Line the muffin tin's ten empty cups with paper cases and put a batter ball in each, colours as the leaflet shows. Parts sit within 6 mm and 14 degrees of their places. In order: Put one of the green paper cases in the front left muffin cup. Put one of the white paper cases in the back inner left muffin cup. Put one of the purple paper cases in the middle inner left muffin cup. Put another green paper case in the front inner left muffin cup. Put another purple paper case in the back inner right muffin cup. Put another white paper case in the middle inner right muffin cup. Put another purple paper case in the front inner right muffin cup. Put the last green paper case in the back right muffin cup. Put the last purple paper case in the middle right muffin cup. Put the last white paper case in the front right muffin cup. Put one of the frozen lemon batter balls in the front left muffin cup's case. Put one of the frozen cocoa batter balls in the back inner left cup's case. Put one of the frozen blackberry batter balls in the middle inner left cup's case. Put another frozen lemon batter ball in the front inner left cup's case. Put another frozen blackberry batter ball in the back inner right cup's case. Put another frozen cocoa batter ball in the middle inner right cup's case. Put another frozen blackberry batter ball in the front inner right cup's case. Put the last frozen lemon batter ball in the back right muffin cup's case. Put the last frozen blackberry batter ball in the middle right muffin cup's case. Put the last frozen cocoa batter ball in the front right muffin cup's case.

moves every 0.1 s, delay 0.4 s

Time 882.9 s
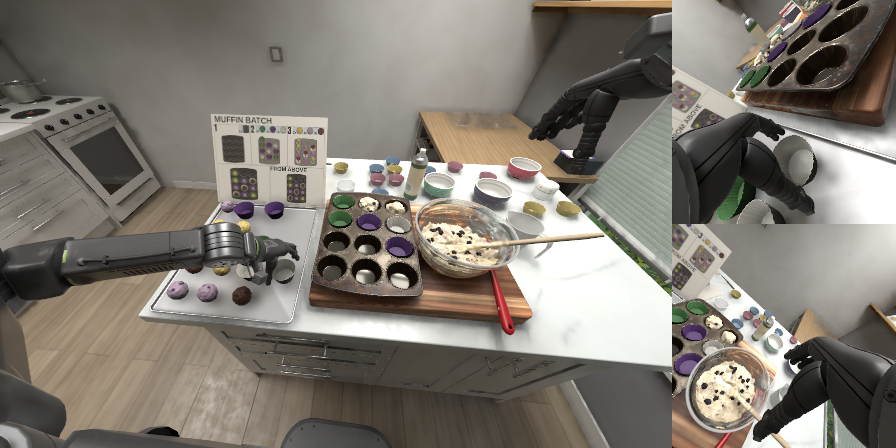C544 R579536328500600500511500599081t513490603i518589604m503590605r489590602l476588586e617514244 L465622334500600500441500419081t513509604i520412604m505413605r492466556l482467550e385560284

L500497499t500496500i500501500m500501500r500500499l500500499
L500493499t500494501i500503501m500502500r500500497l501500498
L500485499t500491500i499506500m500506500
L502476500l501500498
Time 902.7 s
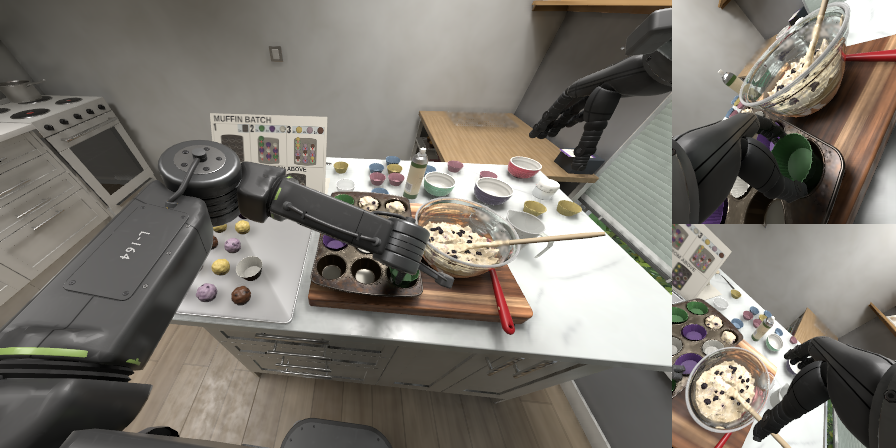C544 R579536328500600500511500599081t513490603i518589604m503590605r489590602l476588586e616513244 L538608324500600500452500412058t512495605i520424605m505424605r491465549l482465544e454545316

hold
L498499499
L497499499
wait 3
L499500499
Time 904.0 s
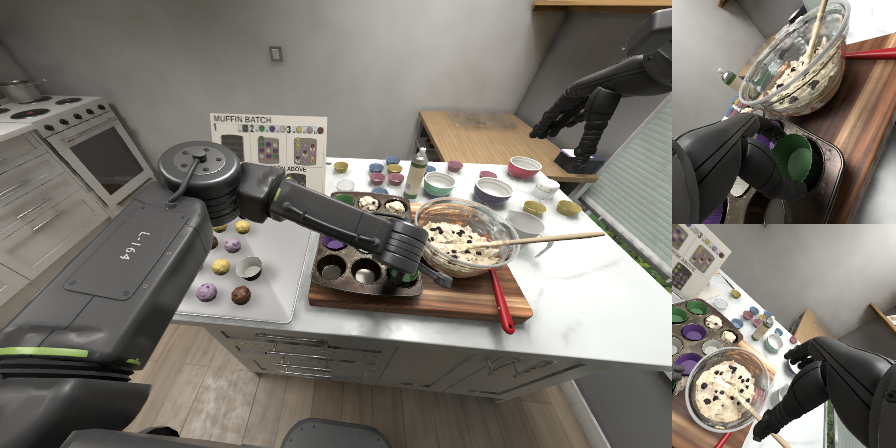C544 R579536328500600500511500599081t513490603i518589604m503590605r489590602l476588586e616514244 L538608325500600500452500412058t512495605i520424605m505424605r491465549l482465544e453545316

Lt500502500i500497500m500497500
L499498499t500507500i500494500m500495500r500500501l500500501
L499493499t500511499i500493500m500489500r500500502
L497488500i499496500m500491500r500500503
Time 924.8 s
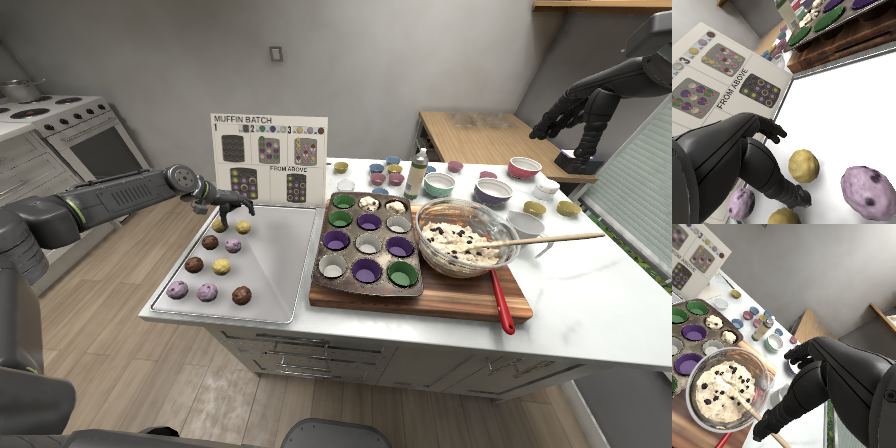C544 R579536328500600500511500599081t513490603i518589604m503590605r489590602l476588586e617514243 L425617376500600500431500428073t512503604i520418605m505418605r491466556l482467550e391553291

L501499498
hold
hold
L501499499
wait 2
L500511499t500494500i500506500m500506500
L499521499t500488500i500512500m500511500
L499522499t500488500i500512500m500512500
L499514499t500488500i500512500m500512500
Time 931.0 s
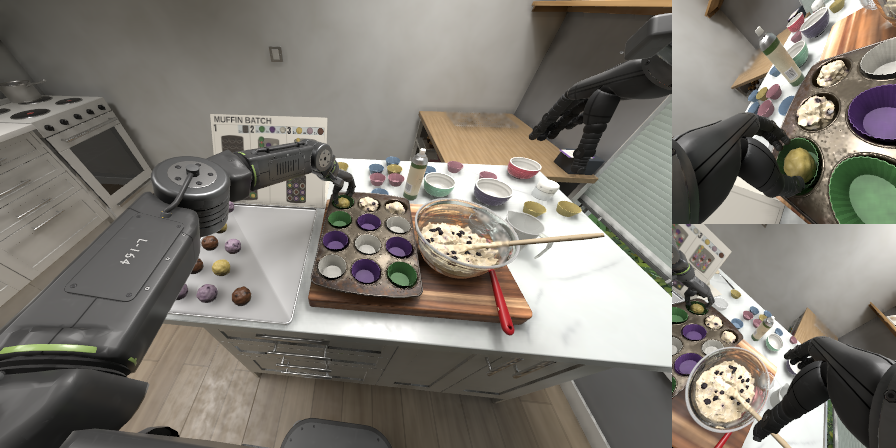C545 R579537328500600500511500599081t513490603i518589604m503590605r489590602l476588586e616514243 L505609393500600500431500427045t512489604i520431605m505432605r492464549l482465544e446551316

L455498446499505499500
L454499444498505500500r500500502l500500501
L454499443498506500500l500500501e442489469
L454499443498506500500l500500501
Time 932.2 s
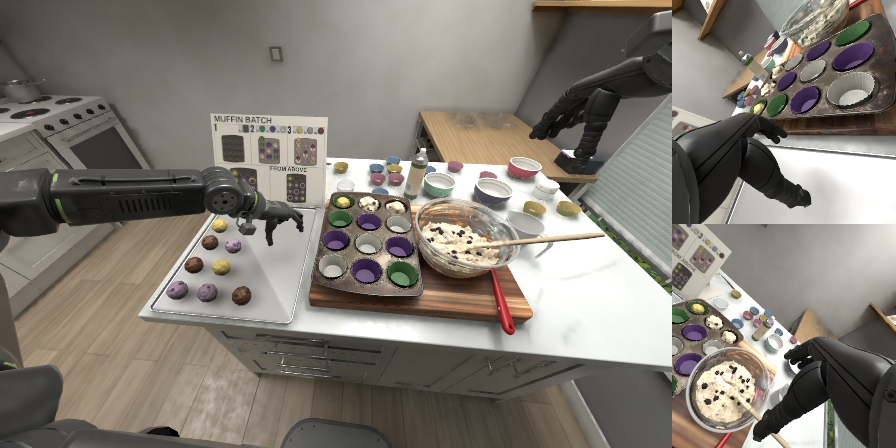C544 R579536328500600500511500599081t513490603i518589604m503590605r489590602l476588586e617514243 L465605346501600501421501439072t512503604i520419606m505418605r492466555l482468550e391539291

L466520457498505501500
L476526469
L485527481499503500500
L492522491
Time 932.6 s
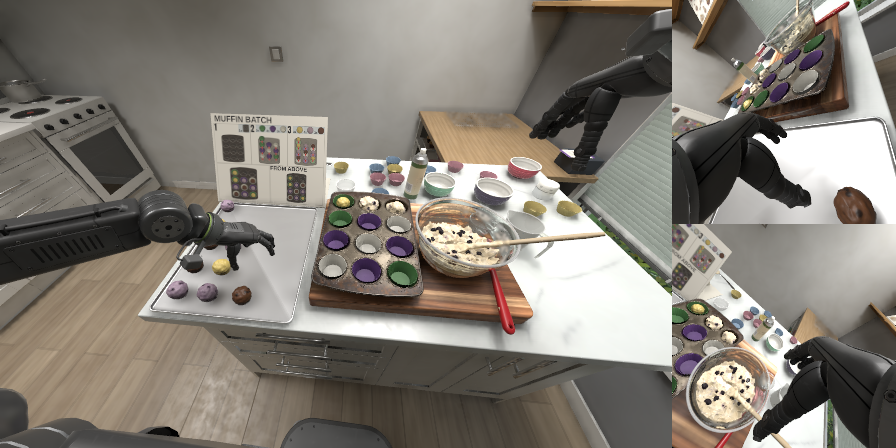C544 R579536328500600500511500599081t513490603i518589604m503590605r489590602l476588586e617513244 L449606328501600501417501444072t512503604i520419606m505418605r492466555l482468550e377548269

L497514496
L499507498
hold
hold
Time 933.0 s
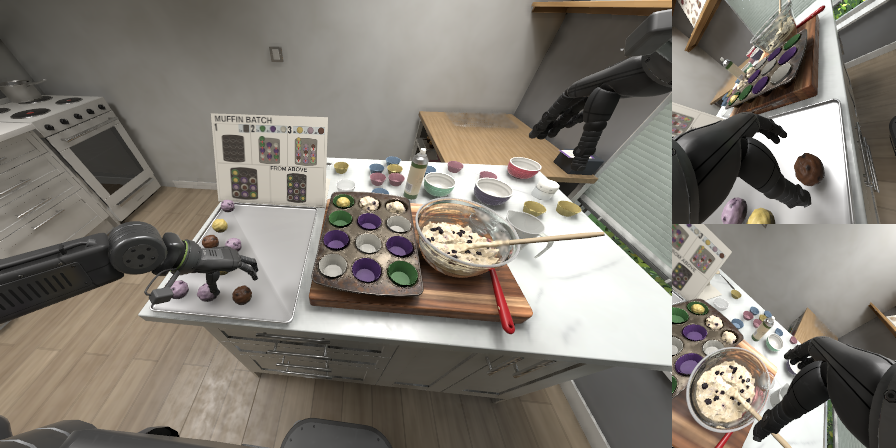C544 R579536328500600500511500599081t513490603i518589604m503590605r489590602l476588586e617513244 L442614318501600500415500448072t512503604i520419606m505418605r492466555l482468550e372555254

hold
hold
hold
hold
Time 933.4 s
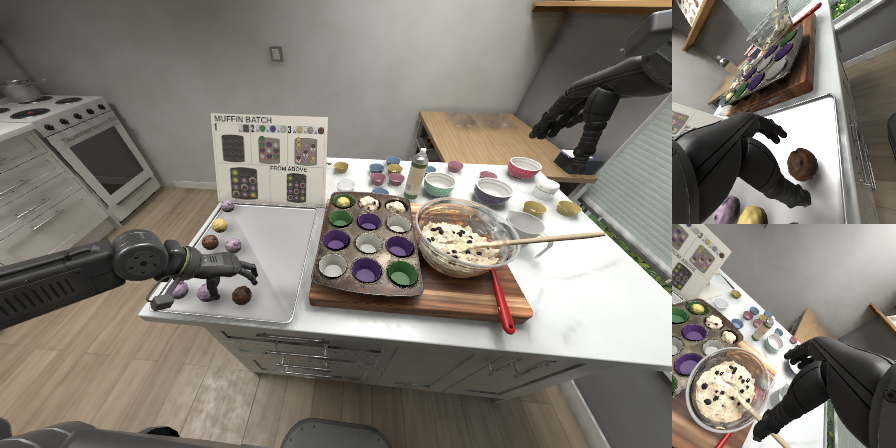C544 R579536328500600500511500599081t513490603i518589604m503590605r489590602l476588586e617513244 L441617318501600500415500448072t512503604i520419606m505418605r492466555l482468550e372555254

L502499500
hold
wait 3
L500511500t500494500i499505500m500506500
L500521500t500488500i499510500m500512500
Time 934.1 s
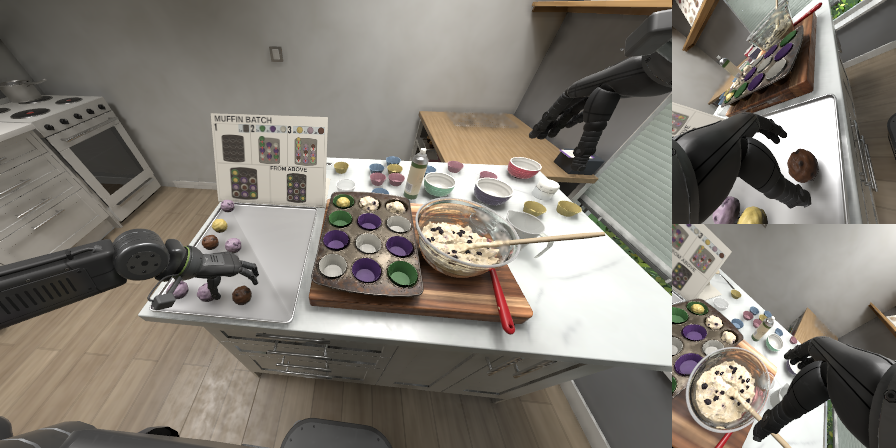C544 R579536328500600500511500599081t513490603i518589604m503590605r489590602l476588586e617513244 L441617318501600500415500448072t512503604i520419606m505418605r492466555l482468550e372555254

L500522500t500488500i500511500m500512500
L500515500t500488500i500511500m500512500
Lt500489500i500511500m500512500
Lt500499500i500500499m500501500
Lt501495499i500502499m500502499r500500499l500499499
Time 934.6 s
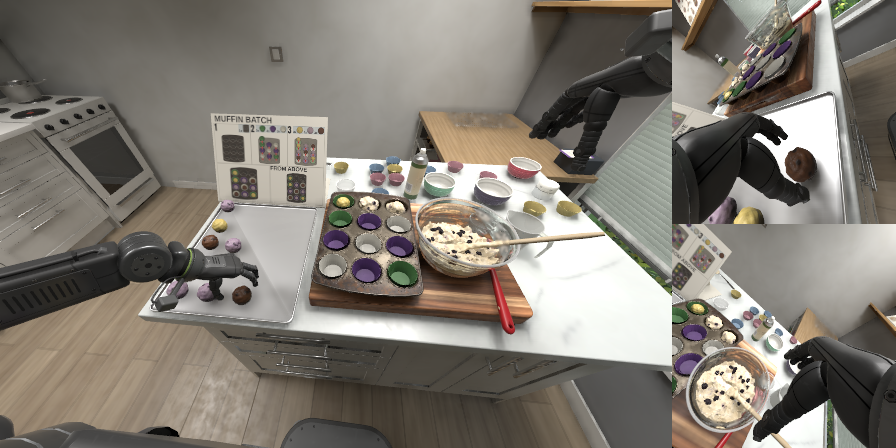C544 R579536328500600500511500599081t513490603i518589604m503590605r489590602l476588586e617513244 L441620318501600500415500448061t512497605i520424606m505424605r492466555l482468550e372555256

Lt501493499r500500497l501500498
L500497499i500504500m500504499l501500498
L500493499t500494499i500505500m500504500l501500498
L501484499r500500498l500500498
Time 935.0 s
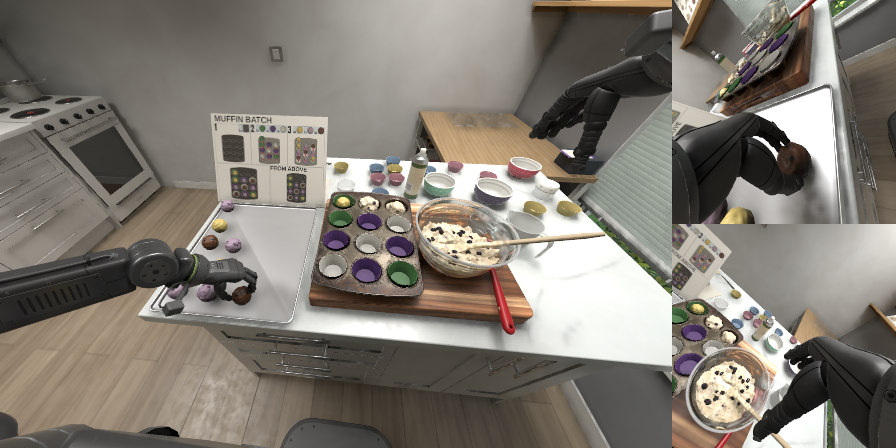C544 R579536328500600500511500599081t513490603i518589604m503590605r489590602l476588586e617513244 L441624318501600500415500448039t512487605i520435606m505436605r492466555l482468550e373555257

L502474500t500493500r500500498l500500498
L508463502t501493499r500500498
L516455506r500500498l500499499
L530456513
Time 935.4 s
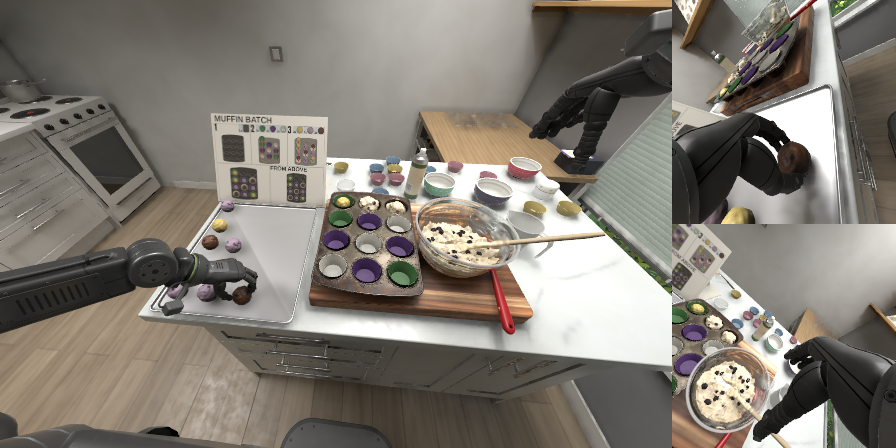C544 R579536328500600500511500599081t513490603i518589604m503590605r489590602l476588586e617513244 L441623318500600500415500448037t513485604i520435605m505437605r492466553l483467547e373555257

L544463520
L555475525r499499499l500499499
L561486527
L564493528
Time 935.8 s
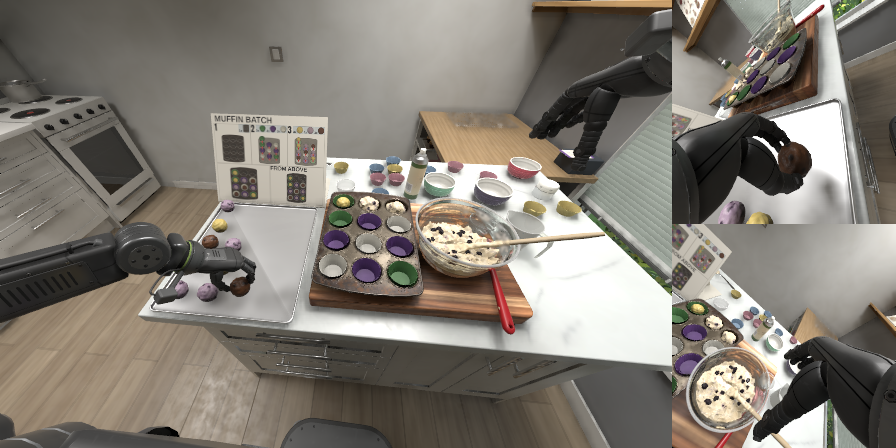C544 R579536328500600500511500599081t513490603i518589604m503590605r489590602l476588586e617513244 L444612319500600500415500448036t513485604i520435605m505437605r492466550l482467545e373554257

L564497528
L564499528
L564500528
L564500528
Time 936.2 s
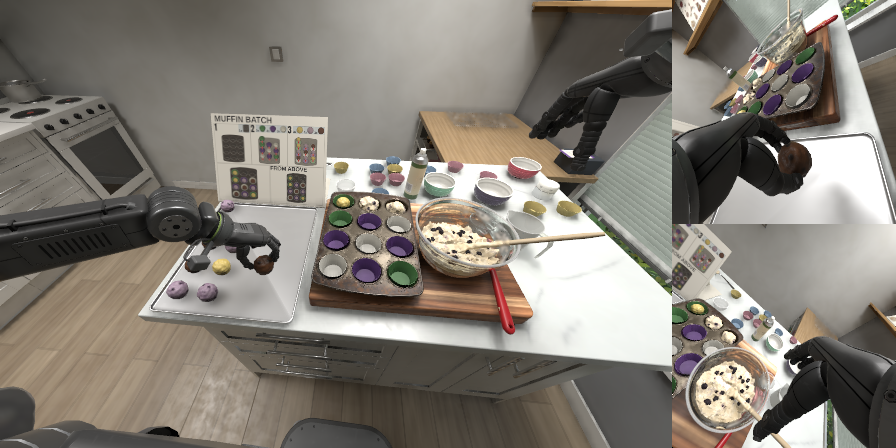C544 R579536328500600500511500599081t513490603i518589604m503590605r489590602l476588586e617513244 L460602327500600499415499448036t513485604i520435605m505437605r491465549l482466544e379546275

L564500528
L564499528
L564499529
L564499529e564504527
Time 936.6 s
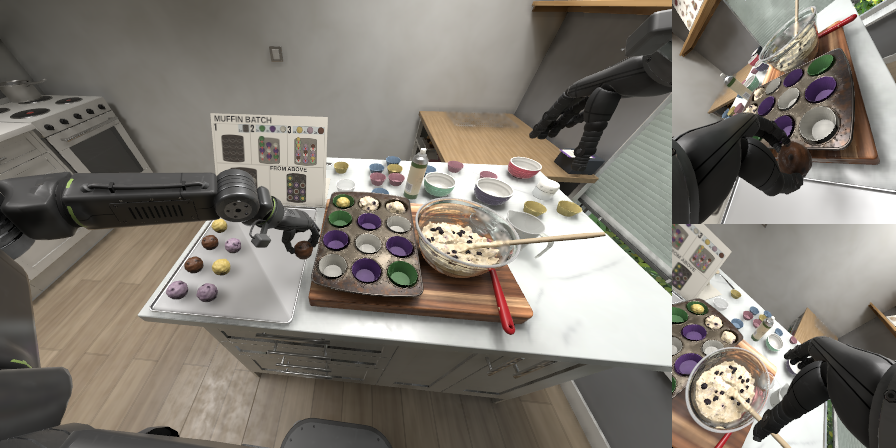C544 R579536328500600500511500599081t513490603i518589604m503590605r489590602l476588586e617513243 L482602338500600499415499448036t513485604i520435605m505437605r491465549l482466544e396542296

L563500529e566505522
L563501529
L562502529502499500500
L558504527
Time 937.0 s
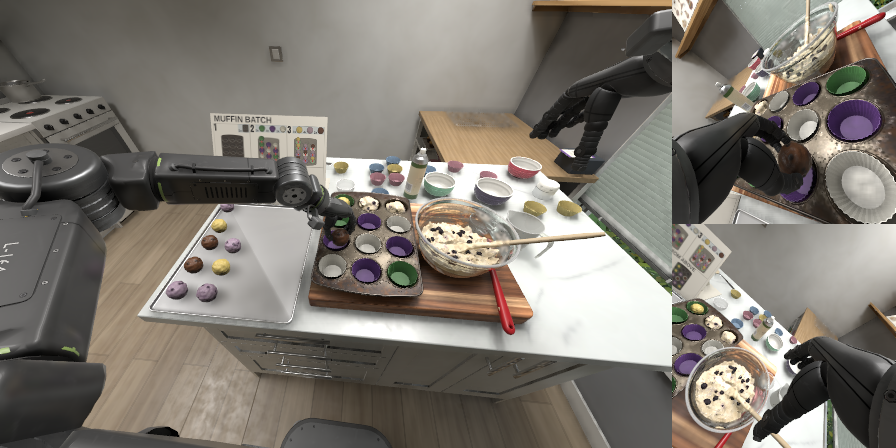C544 R579536328500600500511500599081t513490603i518589604m503590605r489590602l476588586e616513243 L504601348500600499414499448036t513485604i520435605m505437605r491465549l482466544e416542309

L552507524
L540511518
L528515513
L515513508
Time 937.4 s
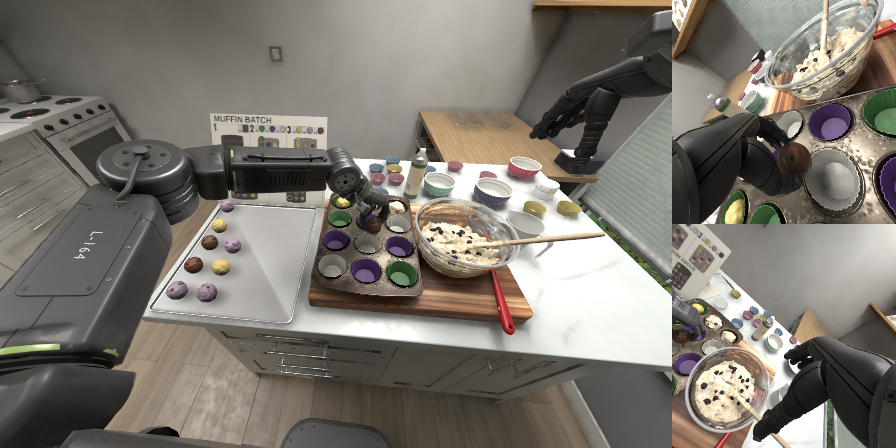C544 R579536328500600500511500599081t513490603i518589604m503590605r489590602l476588586e616513243 L526602358500600499415499448036t513485604i520435605m505437605r491465549l482466544e439544316

L506510504
L500506501
Li499505499m500503499r500499499
hold
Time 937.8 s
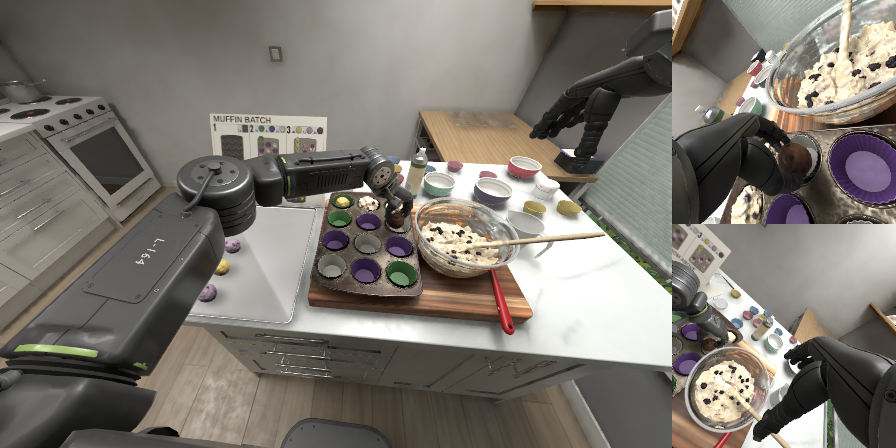C545 R579536328500600500511500599081t513490603i518589604m503590605r489590602l476588586e616513243 L542605365499600499415499448036t513485604i520435605m505437605r491465549l482466544e458551316

hold
hold
hold
hold
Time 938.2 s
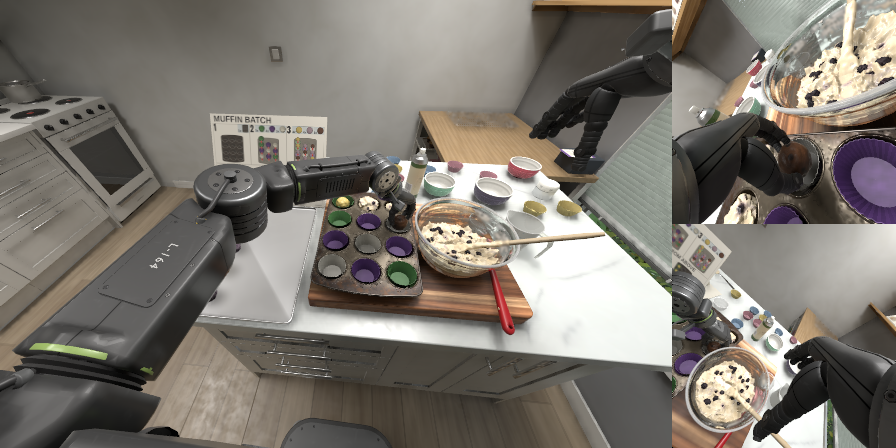C544 R579536328500600500511500599081t513490603i518589604m503590605r489590602l476588586e616513243 L544608366500600500415500447036t513485604i520435605m505437605r491465549l482466544e461553315

L497499499
hold
hold
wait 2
L499502499t500496500i499502500m500501500
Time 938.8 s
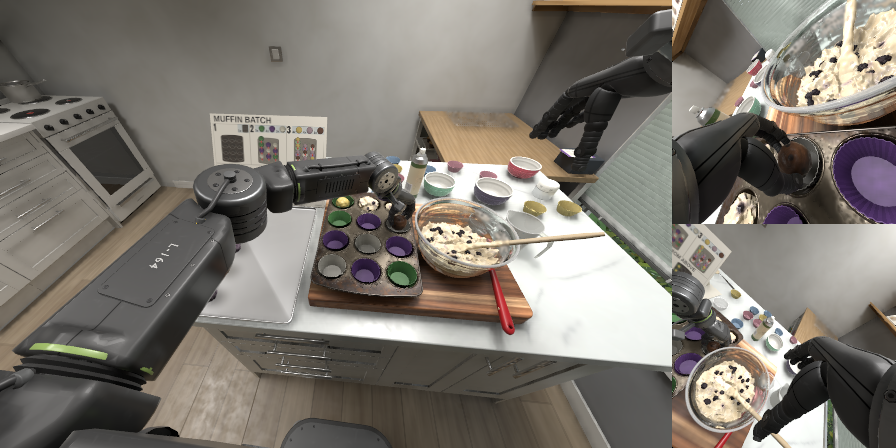C544 R579536328500600500511500599081t513490603i518589604m503590605r489590602l476588586e616513243 L543608366500600500415500447036t513485604i520436605m505437605r491464548l482466544e460553315

L500505500t499500500i500501500m500501500
Lt500501500i500499500m500499500
L499501499t500501500i500498500m500498500
L499496499t501502500i500497500m500496500
L497492499t500506500i500494500m500493500r500501502l500500501e500494500
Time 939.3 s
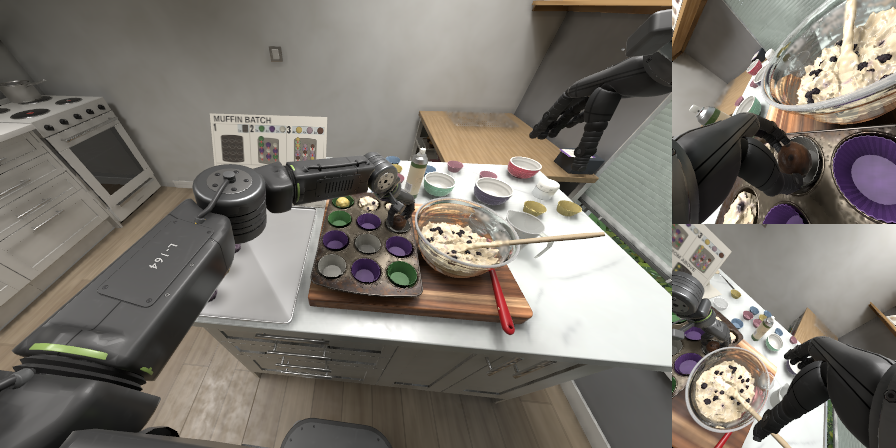C544 R579536328500600500511500599081t513490603i518589604m503590605r489590602l476588586e616513243 L543609366500600500415500447037t512486604i520435605m505437605r491464548l482466544e460553315

L489489498t500511500i500489500m500488500r500501504l500500503e490491501
L478487497t500514500i500486500m500485500r500500503l500501503e478489503
L463489496t500511500i500490500r500500503l500500503e463490504
L449492495e449491502
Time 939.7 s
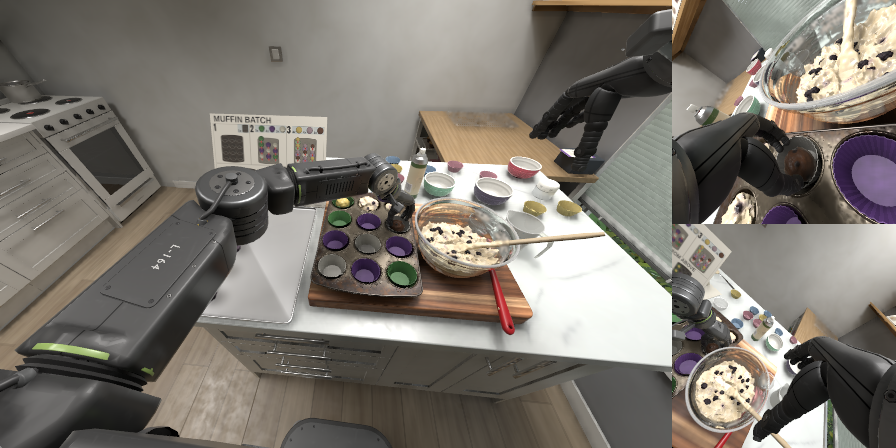C544 R579536328500600500511500599081t513490603i518589604m503590605r489590602l476588586e616513243 L543609367500600500415500447041t513488604i520433605m505434605r491464548l482466544e461554315

L438495494r500500502l500500501e441491499
L432497493499501500500l500500501e438493495
L430498493r500500501
L429499493
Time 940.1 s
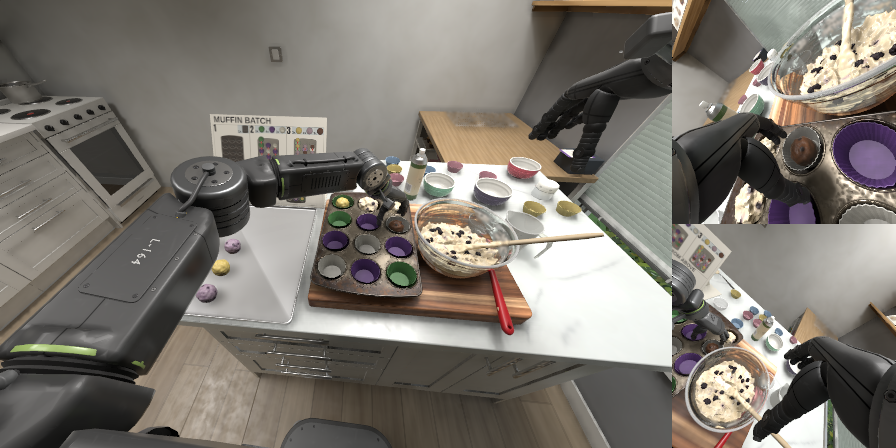C544 R579536328500600500511500599081t513490603i518589604m503590605r489590602l476588586e616514243 L535606366500600501415500447070t512502604i520419605m505419605r491465552l482466548e454550316

L429500493r500501501
L429500493l501501500
L429500493e446502475
L429500493r500500501l501501501e450503473
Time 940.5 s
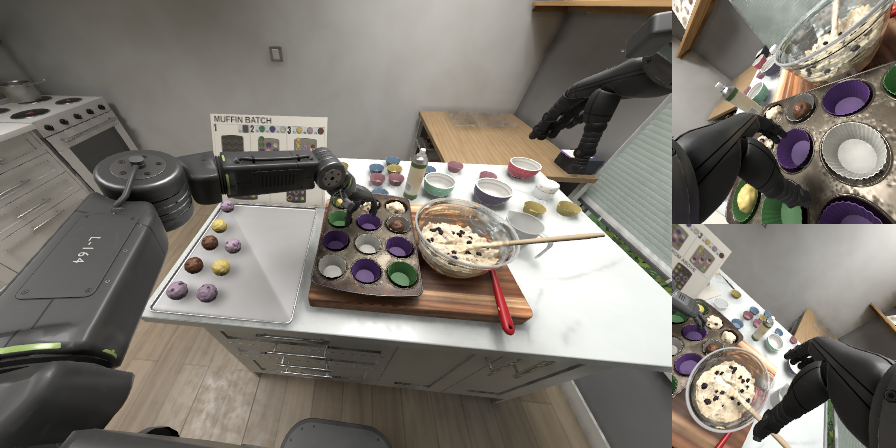C544 R579536328500600500511500599081t513490603i518589604m503590605r489590602l476588586e617514243 L513605364500600501415501448072t512503604i520418605m505418605r491465554l481466549e433547315

L429500493r500500501e454502471
L430500493
L430499494
L430499494
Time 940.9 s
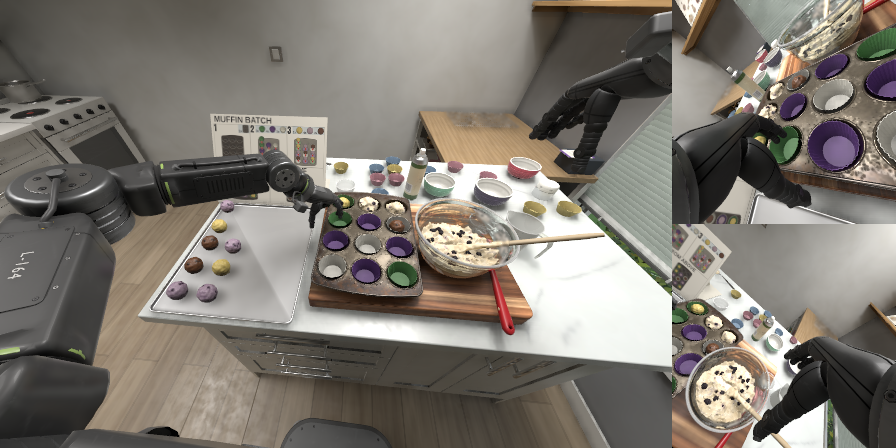C544 R579536328500600500511500599081t513490603i518589604m503590605r489590602l476588586e617514243 L489605362500600500415501448072t512503604i520418605m505418605r491466555l482467549e412548308

L429500493
L429501493e472504468
L430502494
L432505494
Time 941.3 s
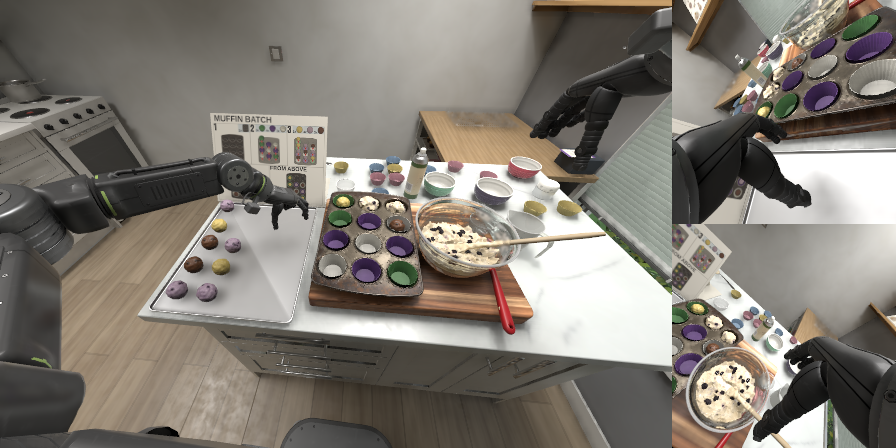C544 R579536328500600500511500599081t513490603i518589604m503590605r489590602l476588586e617513243 L466604361500600500415500448072t512503604i520418605m505418605r492466556l482467550e397549297

L438513494
L447519495
L463525496
L478526497
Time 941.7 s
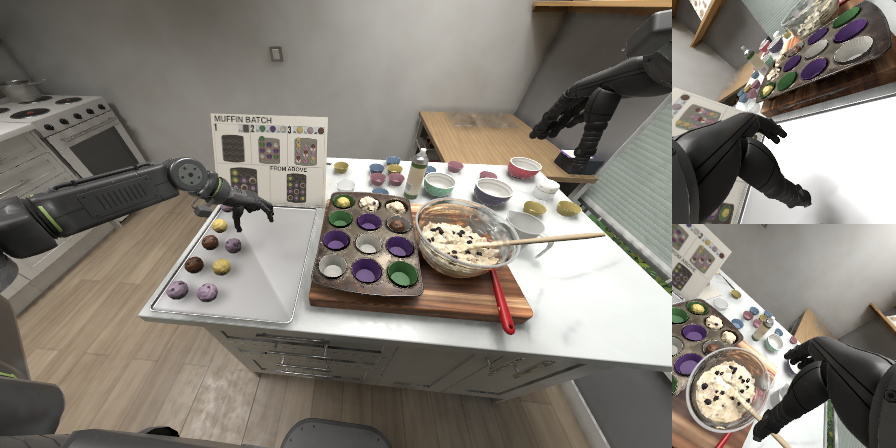C544 R579536328500600500511500599081t513490603i518589604m503590605r489590602l476588586e617514243 L442605359500600500415500448072t512503604i520418605m505418605r492466556l482467550e386552286

L490521498
L496513499
L499506499
hold
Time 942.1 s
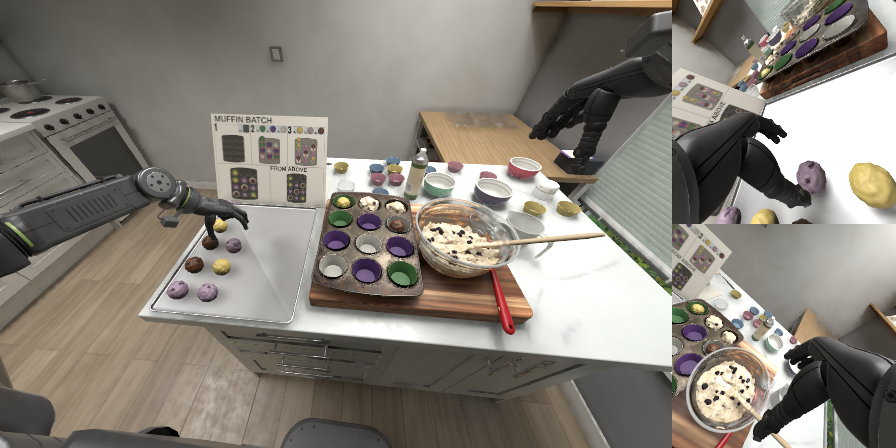C544 R579536328500600500511500599081t513490603i518589604m503590605r489590602l476588586e617514244 L425612358500600500414500448072t512503604i520418605m505418605r492466556l482467550e381555279

hold
hold
hold
hold
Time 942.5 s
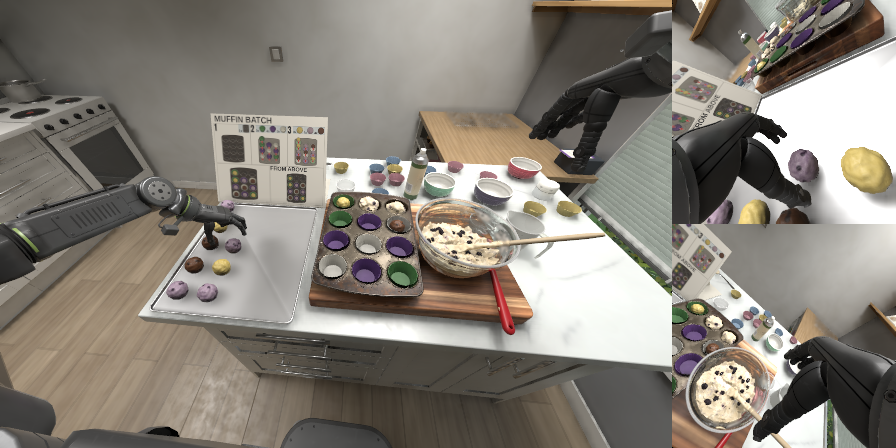C544 R579536328500600500511500599081t513490603i518589604m503590605r489590602l476588586e617513243 L423617357500600500415500448072t512503604i520418605m505418605r492466556l482467550e381556278

L502499499
L503499499
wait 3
L500511499t500498500i500502500m500503500
L499522500t500492500i500508500m500508500
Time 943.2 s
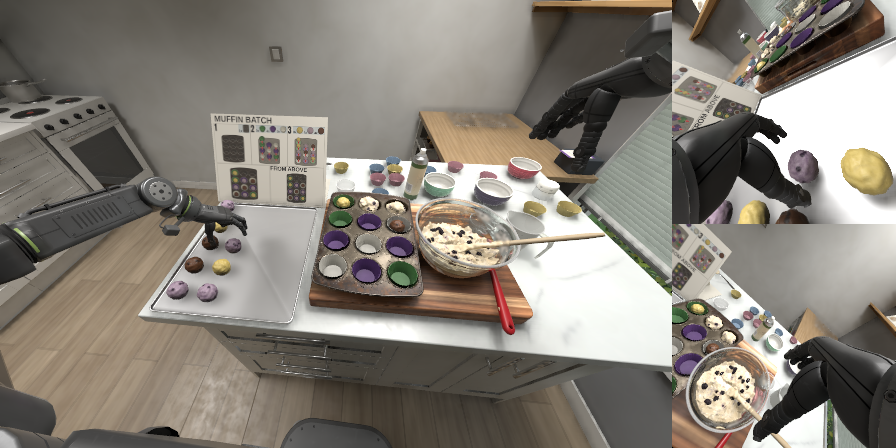C544 R579536328500600500511500599081t513490603i518589604m503590605r489590602l476588586e617513243 L423617357500600500415500448072t512503604i520418605m505418605r492466556l482467550e381556278

L499522500t500488500i500512500m500512500
L500514500t500488500i500512500m500512500
L500506499t500489500i500512500m500512500
Lt500489500i500510500m500511500
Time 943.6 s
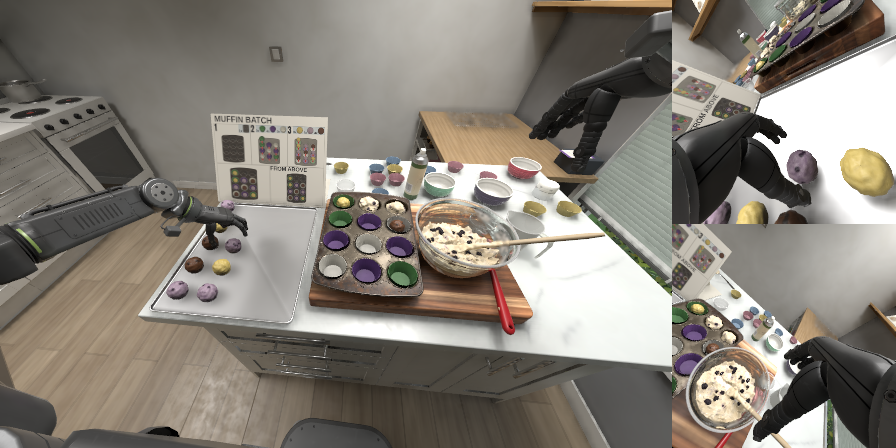C544 R579536328500600500511500599081t513490603i518589604m503590605r489590602l476588586e617513244 L424618357500600500415500448071t512503604i520419605m505419605r492466556l482467550e381557279

Lt500497500i500501500m500501500r500500499
Lt501494499i499502499m500501499r500500497l500500498
L500497499
L500493499t501493499i500505499m500504499e500495501
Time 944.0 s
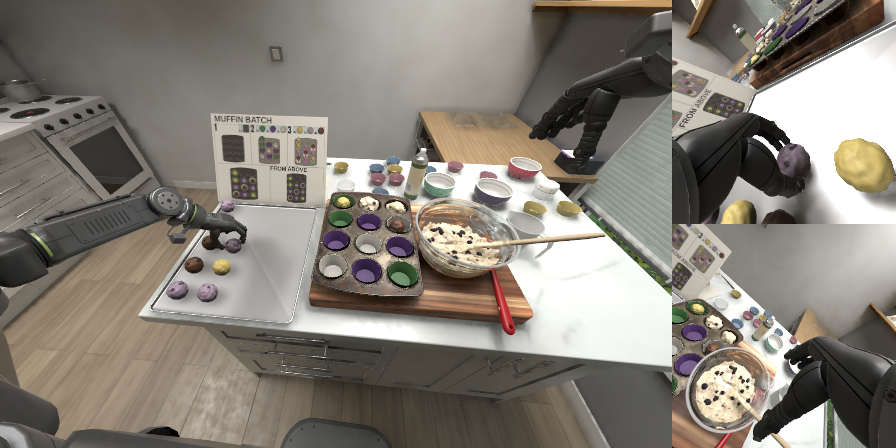C544 R579536328500600500511500599081t513490603i518589604m503590605r489590602l476588586e617513243 L423624358500600500414500448040t512488605i520435605m505435605r492466556l482467550e382559280

L501483499r500500498l501500498e499493499
L503474499i500505500r500500498e499491500
L509462500r500500498l500500498e499488500
L517455501t500493499r500500498l500500498e501486503
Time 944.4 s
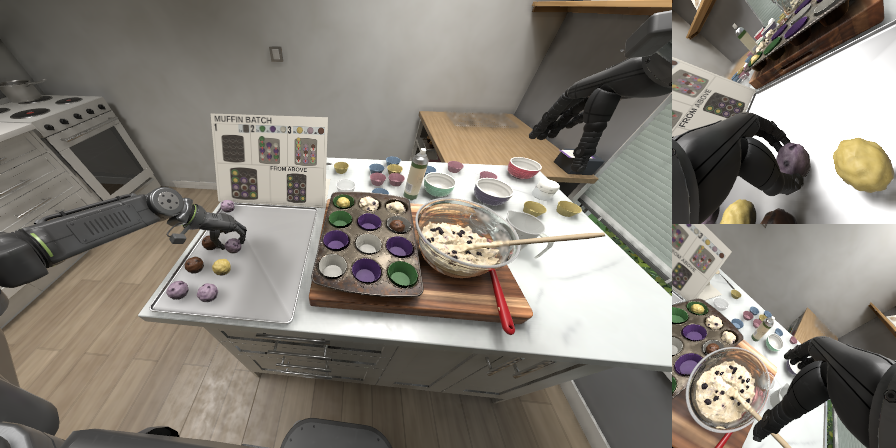C544 R579536328500600500511500599081t513490603i518589604m503590605r489590602l476588586e617513243 L423624358500600500415500448037t513486604i520435605m505436605r492466553l482467548e382559280

L533456503
L548462504
L560475505r500499499l500499499
L566485506
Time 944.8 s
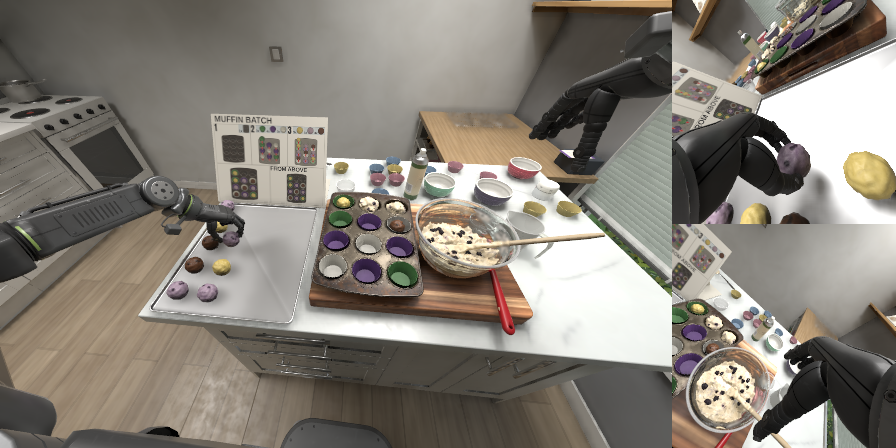C544 R579536328500600500511500599081t513490603i518589604m503590605r489590602l476588586e617514243 L424616358500600500415500448037t513486604i520436605m505437605r492466551l482467546e382556279

L568493507e527492533
L569497507e532492536
L569499506r500499499e535492535
L570499506e538495534
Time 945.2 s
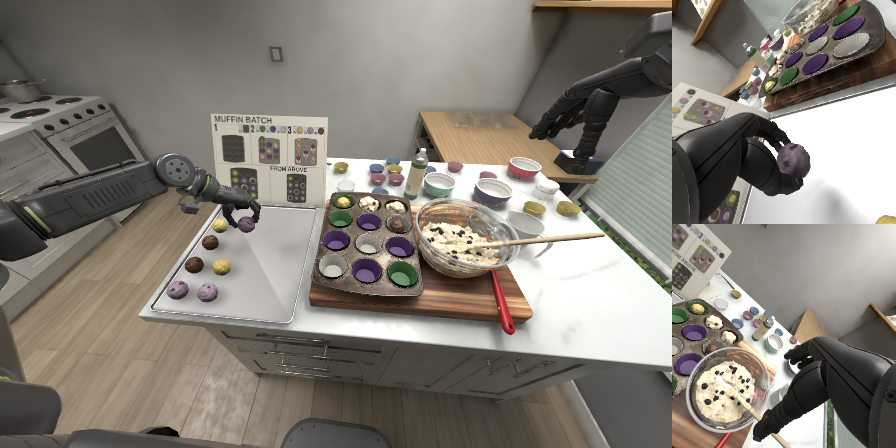C544 R579536328500600500511500599081t513490603i518589604m503590605r489590602l476588586e617513244 L441603360500600500415499448037t512486604i520436605m505437605r492466550l482466545e384552284

L570499506e542494533
L570499506
L569499506
L569499506
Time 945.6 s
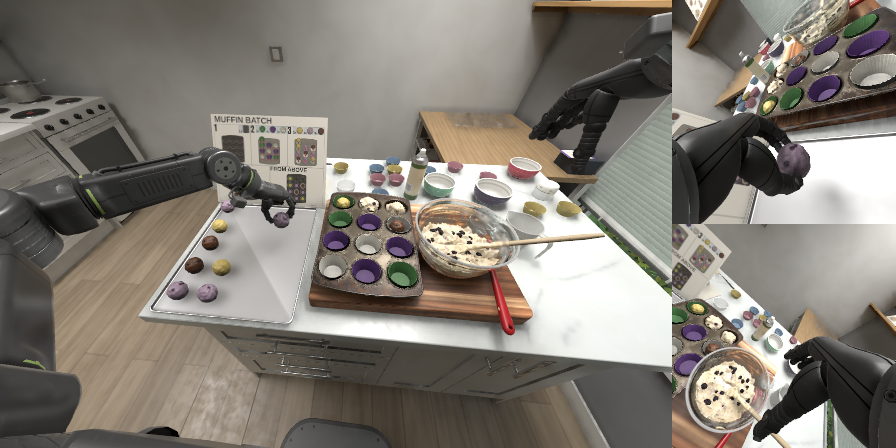C544 R579536328500600500511500599081t513490603i518589604m503590605r489590602l476588586e617513243 L465602363499600499415499448037t512486604i520436605m505437605r492465549l482466544e394549295

L569500507e555498524
L568501507e558500521
L564504506e558501517
L557507505
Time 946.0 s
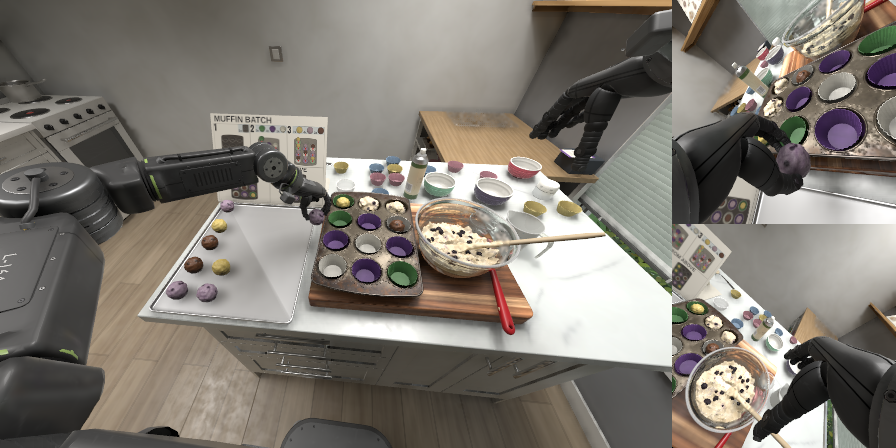C544 R579536328500600500511500599081t513490603i518589604m503590605r489590602l476588586e617513243 L489602365499600499414499448037t512486604i520436605m505437605r492465548l482466544e409547306

L545511504
L532514503
L518513501
L507510500
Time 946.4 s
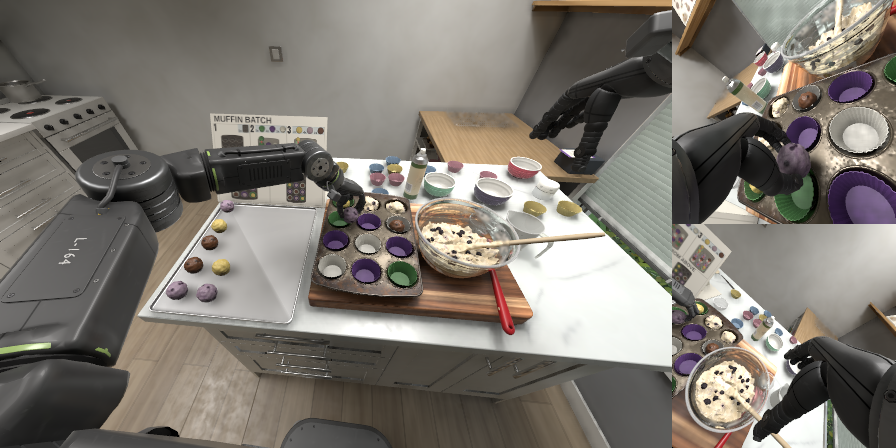C545 R579536328500600500511500599081t513490603i518589604m503590605r489590602l476588586e616513243 L512603368499600499414499448037t512486604i520436605m505437605r492465548l482466544e429547314

hold
hold
hold
hold
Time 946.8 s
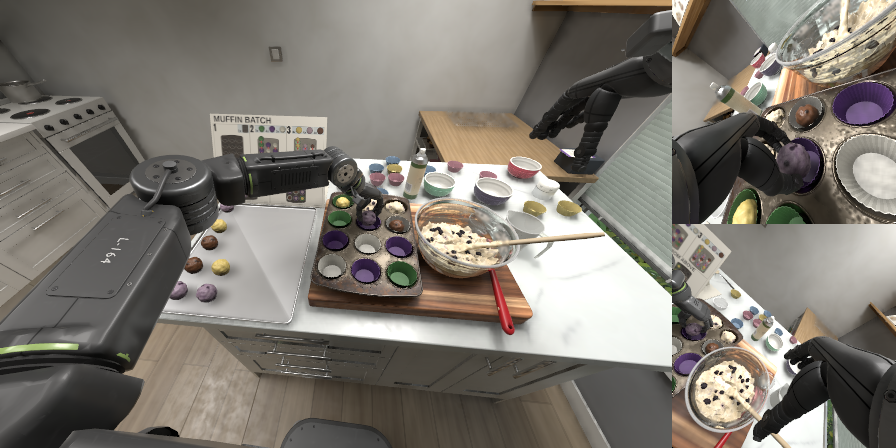C545 R579536328500600500511500599081t513490603i518589604m503590605r489590602l476588586e616513243 L522607369500600499414499448037t512486604i520436605m505437605r492465548l482466544e441550316

hold
hold
L497499499
hold
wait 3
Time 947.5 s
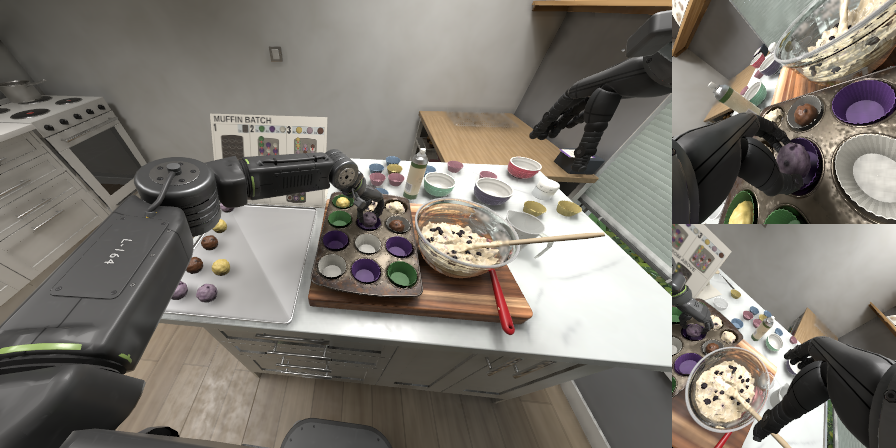C544 R579536328500600500511500599081t513490603i518589604m503590605r489590602l476588586e616514243 L523608369500600500415500448037t512486604i520436605m505437605r492465548l482466544e442551316

L499503499t501497500i499502500m500501500
L500506500t499500500i500501500m500501500
Lt500501500i500499500m500499500
L500501500t500501500i500498500m500498500
L499496499t500502500i500497500m500497500
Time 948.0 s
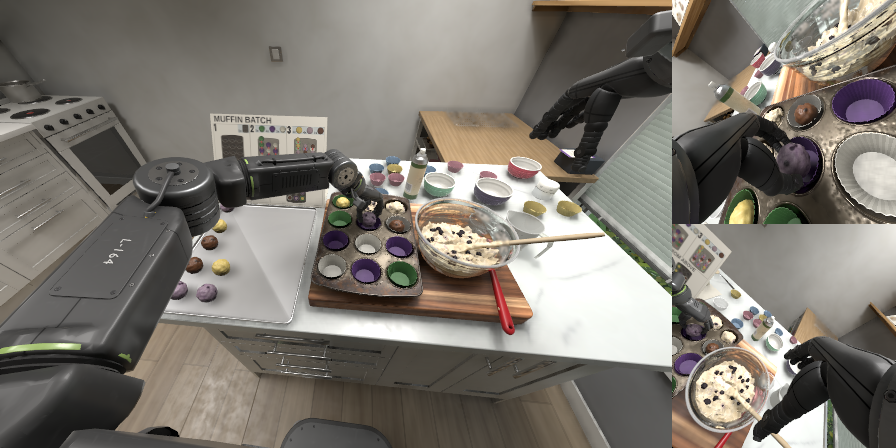C544 R579536328500600500511500599081t513490603i518589604m503590605r489590602l476588586e616514243 L522608369500600500415500448037t512486604i520436605m505437605r492465548l482466544e441551316

L497492498t500505500i500494500m500495500r500500502l500500501
L490489496t500510500i500490500m500490500r500500503l500501503
L479488493t501514500i500486500m500485500r500500503
L465490489r500500503e466490495
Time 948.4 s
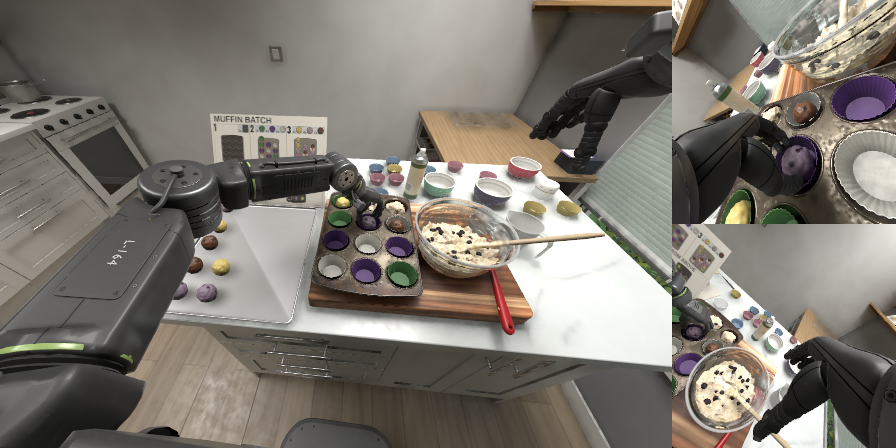C545 R579536328500600500511500599081t513490603i518589604m503590605r489590602l476588586e616514243 L523610369500600500415500448039t512487604i520435606m505436605r492465548l482466544e442552316

L452492485l500500501e454490491
L442495482500500500500m500498500l500500501e444492485
L437497480r500500501l500500501e442494481
L435499479r500500501l500500501
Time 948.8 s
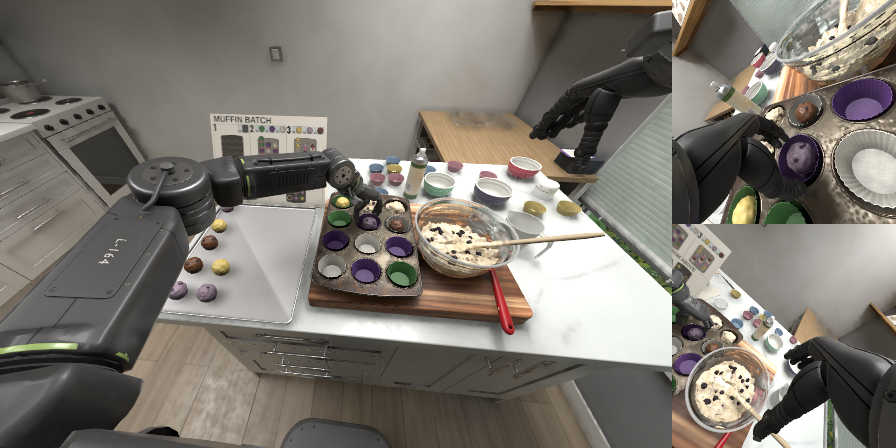C544 R579536328500600500511500599081t513490603i518589604m503590605r489590602l476588586e616514243 L520607369500600500415500448059t512496605i520424606m505425605r492465551l482467547e439550316

L434499479l500500501
L434500479r500501502l501500502
L433500478
L434500478r500501501e452503462
